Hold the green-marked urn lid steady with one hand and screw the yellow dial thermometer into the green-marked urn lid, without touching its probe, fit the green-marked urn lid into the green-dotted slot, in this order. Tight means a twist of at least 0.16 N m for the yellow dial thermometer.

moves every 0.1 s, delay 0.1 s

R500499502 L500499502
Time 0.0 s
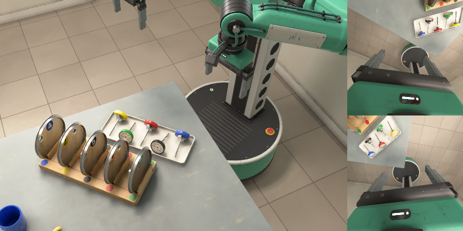C551 R470684498500600500431500572110e435644583 L540687430500600500430500571110e631645428

R500502501500504499500 L498500501
R500506499499509499495 L495501499500499500492
R499512495498519498500 L489504497500498501500
R498519492497529496495 L482508495501498502490
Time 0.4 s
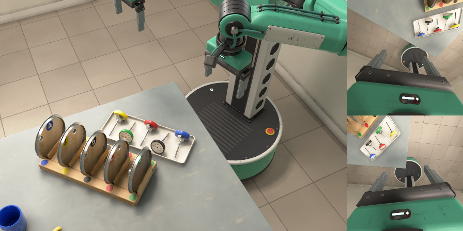C551 R470686497501600499439501579105e434644583 L538687429500600500429500571102e630646427

R497525490496537495500 L476512492502497502500
R496528488495542494495e496512503 L470514490501496502490
R496529487495544494500e496512503 L466515489501495503500
R496529488495544494496e497512501 L464516488502495504489
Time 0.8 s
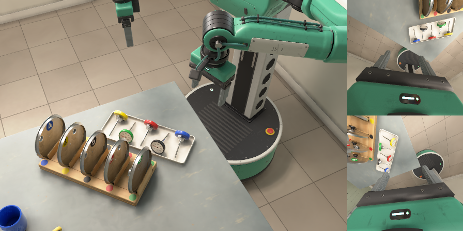C551 R469698491506599491493510599095e433649584 L526693425497600503426496567082e622647426

R496529488495544494500 L464516488502495504500
R495529487495545494495 L464517488501495503490e467505499
R495529487495544494500 L463516487501495503500e465506500
R495529488496544494495 L463516487502494504489e466509501
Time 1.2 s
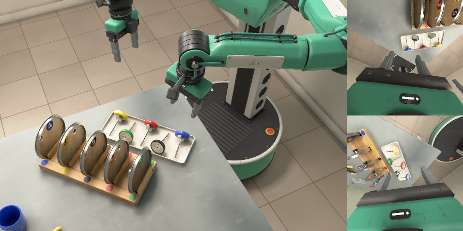C551 R466711485505598480558514580086e432654585 L510701418492600505421491561061e609649425

R495529488496544494500 L464517488502494504500e467511502
R495528488495545494495 L465517488501495504493e467511503
R494529488495545495500 L467518489501496504500
R494529488495544495497 L472519490501496503497
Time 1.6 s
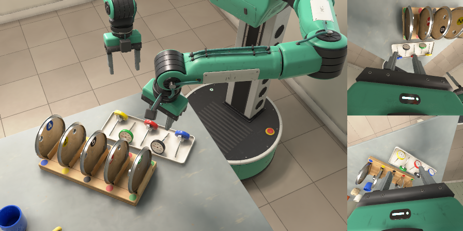C551 R464725479497596472596510525076e432658582 L494709412487599508417485554043e595653426

R495530489496541495500 L479521493501497502500
R495531491496537495500 L485523496500498502500
R496533494497527496500 L491522498
R498534496498516498500 L496519500
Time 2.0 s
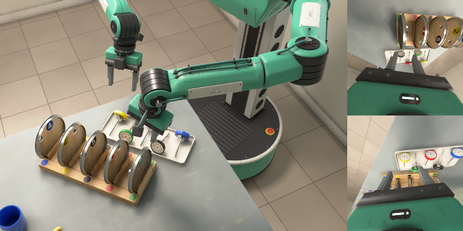C551 R461739474488595471594502467073e433665576 L486719409484598508415482550040e585659427

R499528497499508499500 L499514501
R500519499 L500509501
R500510501 L501504502
hold
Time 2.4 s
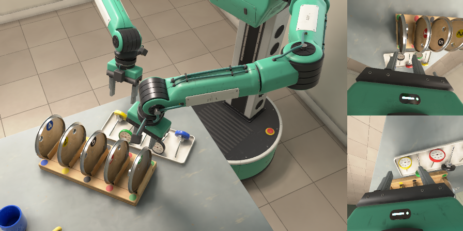C551 R461750473486595471590500457073e434673572 L485725409484598508415482550040e584663427

hold
hold
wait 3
R501498502 L501498502
hold
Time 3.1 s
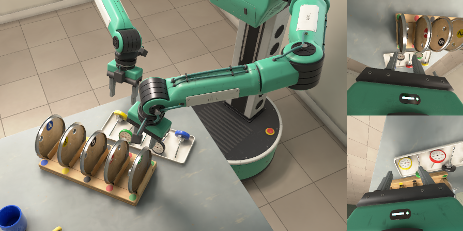C551 R461751473486595471590500457073e434674572 L485725409484598508415482550040e584663427

hold
R500500501
R499504500 L500503501500499500500e496499502
R499508498500500501497e502502495 L500509501500499500496
R498515496 L499516501
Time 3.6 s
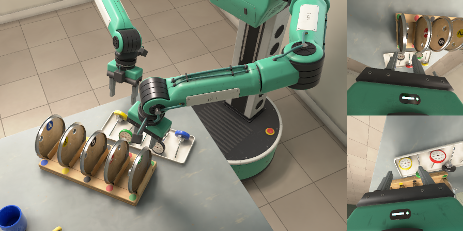C551 R460751473486595471590500457073e434674572 L485726409484598508415482549040e584663427

R497521493499500500500 L499523502501499500500
R497524493 L498524502
R497523494 L497523503
R497519495 L498519503
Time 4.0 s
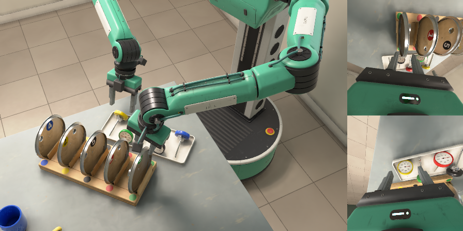C551 R459760470486595471590500457070e435678569 L484735409484598509414481548036e583668427

R498515496 L498516503499500500497e493507502
R499511498 L499510502499500501497
R499506499 L500506502
hold
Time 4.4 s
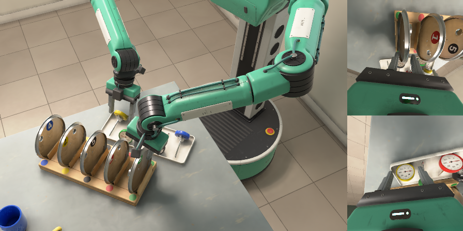C551 R458767467486595471590500457070e437682567 L483742410483598508415481549033e581671427

R500499500 L500499501
hold
hold
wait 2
R501499501500500500460 L500499501500500500467
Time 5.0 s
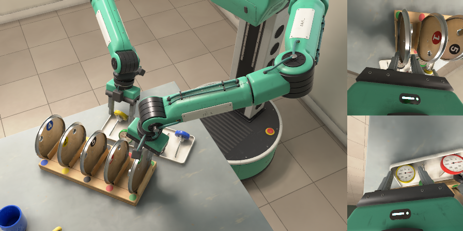C551 R458768467486595471590500457070e437683567 L483743410483598508415481548033e581671427

R501499501500500500460
R501499501500500500460
R500499501500500500490
R500499501500500500490
R500499501500500500490
R500497501 L501497501
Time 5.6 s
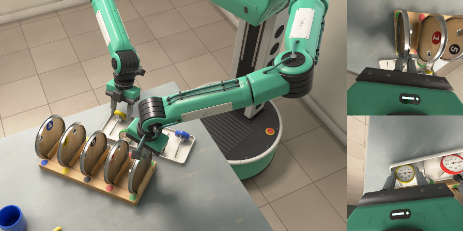C551 R458768467486595471590500457051e437683566 L483743410483598508415481548011e581671427

R500493501 L501493501
R501483501 L500485502
R501470502 L500477502
R501457502 L500470502
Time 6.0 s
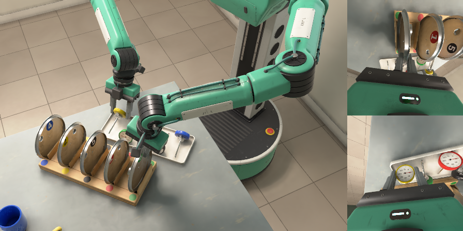C551 R458764467486595471590500457051e437681567 L483740410483598508415481548011e582670427

R500446501 L500466502
R499443502500496503500e498468504 L499463502e495485502
R498445503501491508500 L499461501e495482503
R495451504502484513500 L500460501e495482503
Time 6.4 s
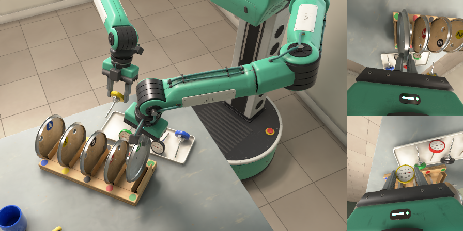C551 R457741468484594470592503461051e435669570 L482725410483598508415481548011e582664427

R493457504503476518500 L501459501e495484503
R491460505503471522500 L501461504501500501500e498485503
R491462505503469524500 L500466510502501503500
R492462505503468525500 L499474520505502506500
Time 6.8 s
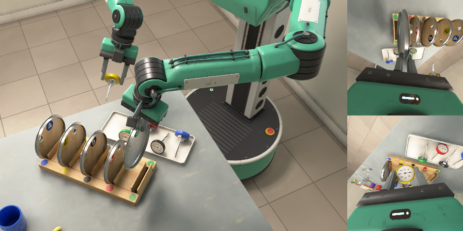C551 R454722469469588465595532498051e436654572 L483708411482598510415480548011e583656428

R492462504503468525500 L498483533510504511500
R492462504503468525500e501473518 L498491543513505515500
R493462504503468525500e501474520 L498496549515506517500
R494462504503468525500e501477523 L498497552516506518500
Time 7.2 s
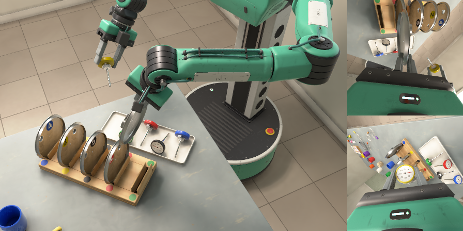C551 R450706470458576450565563542051e436642579 L481702426466590526424458549011e590658426

R495462504503468524500e500480526 L498497553516506519500
R495462504503468524500e500482528 L498497553516506519500
R495462504503468524500e501483529 L498497552516506518500
R495463504503468525500e502484530 L499497551516506518500
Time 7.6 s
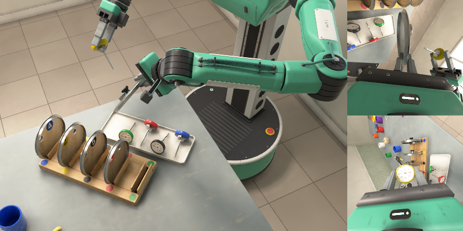C551 R448689472460563433511576565051e436632592 L480702449447569549444428541011e601669423

R496462504503468525500e503484531 L499496550516506518500
R498466504503470523500e505484526 L500496544514506516500
R500472504502473521500e506485520 L500497535511504513500
R503485501501479517500e505490510 L500498523508503509500
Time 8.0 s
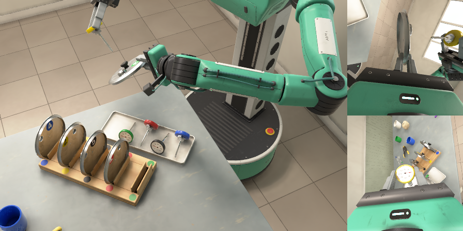C551 R446674473474554420454566559051e438624605 L479700469438543566467410528011e605684423

R507500498501487510500e501498499 L501498511
R510512495501493505500 L501499504
R511518494 L501499501500500501500
R510518496
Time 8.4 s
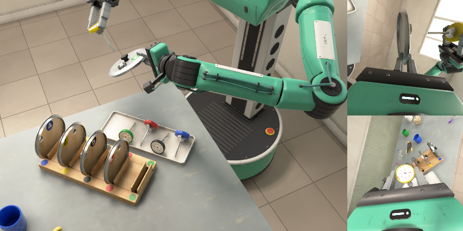C551 R449675472481552417435557550051e439622607 L479700473438536569473407523011e605689424

R508512498
R505506500
hold
hold
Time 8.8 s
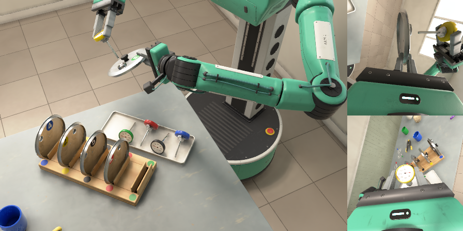C551 R451681470481552417436558551051e437626603 L479700473437536569473407523011e605690424

hold
R501501500500500501500
R502504499
R505508497500500501500
R508512496500500502500
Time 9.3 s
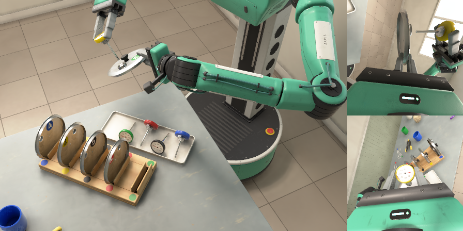C551 R452682470481552417435557551051e437627602 L479700473437536569473407523011e605690424

R511516495
R512518495
R512518495e498512484
R512516495
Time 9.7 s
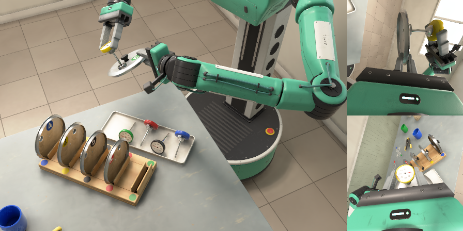C551 R456690467480552417434556551051e435632597 L479700473437536569473407523011e605690424

R510513496
R508511497
R506507498
R504504500
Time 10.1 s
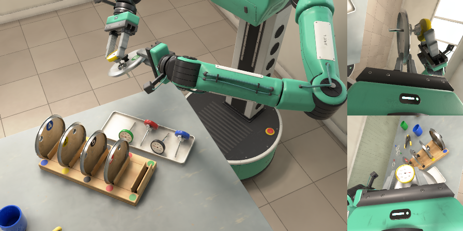C551 R460696465480552417434556551051e434637592 L479700473437536569473407523011e605690424

hold
R501499501
hold
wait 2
R501500501
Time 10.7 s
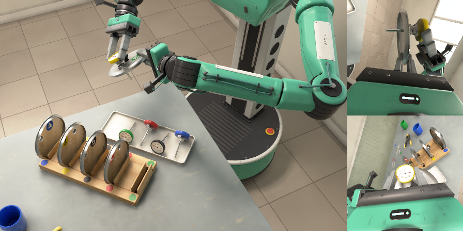C551 R461697464480552417434556551051e434638591 L479700473437536569473407523011e605690424

R502500501
R502500500499500499500
R502501500
R502501501
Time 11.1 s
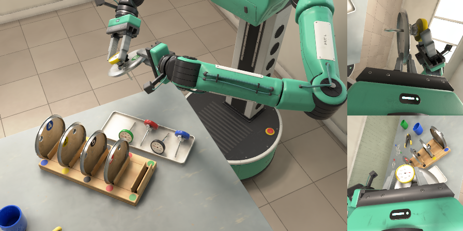C551 R461697464481552417435557550051e434638590 L479700473437536569473407523011e605690424

R502501501
R502501500
R502501500
R502501500
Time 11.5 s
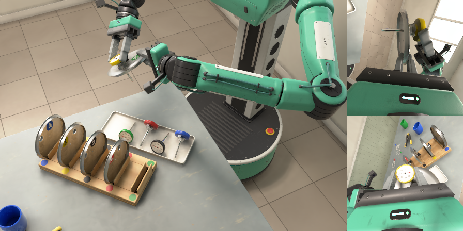C551 R462698464481552417435557550051e434640590 L479700473437536569473407523011e605690424

R502501501
R501499502
hold
R500498501
hold
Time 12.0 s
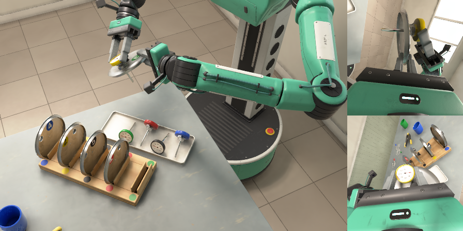C551 R462698464481552417435557550051e434640589 L479700473437536569473407523011e605690424

L501499501
R501499501 L501499501
hold
R500498502
R500497502
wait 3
R500498501500500500515
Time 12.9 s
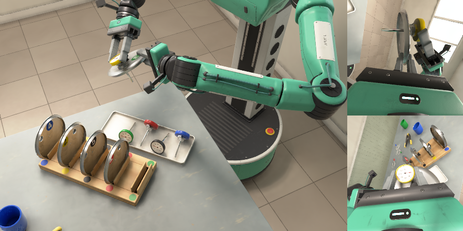C551 R462698464480552417435557550051e434640589 L479700473437535569473407523011e605690424

hold
hold
hold
R501500502502499499500
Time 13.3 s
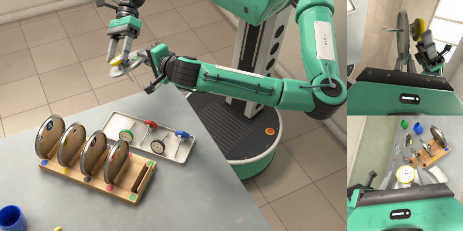C551 R462698464480552417435556550066e434639590 L479701473437536569473407523011e605690424

R501500502505496496500
R502499501507493494500e511474498
R502499501509492493500
R502499502509492493500
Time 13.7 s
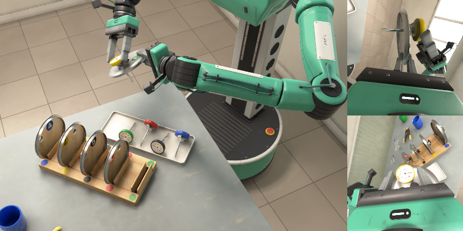C551 R462698464488558419435557550066e436633590 L479700473437536569473407523011e605690424

R500498502508493494500e517472492
R500498502509493494500e507491495
R501498501511491492500
R502499502512488490500e475550501
